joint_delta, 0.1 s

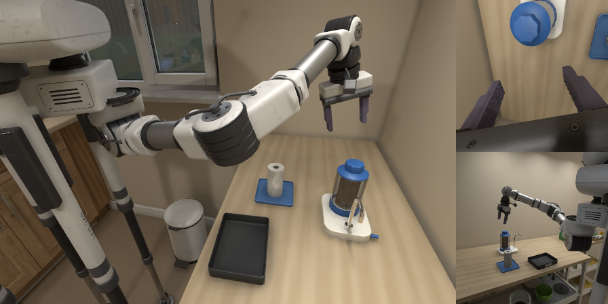R joints 54 101 -72 84 -89 97 136, 830 -111 295, 25 -2 -97, -94 25 -25, 75. Torso joints 677. Base. Camera 406 -607 555, 16 85 -50, 97 -22 -6

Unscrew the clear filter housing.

R468503459390530541617500 B500500500
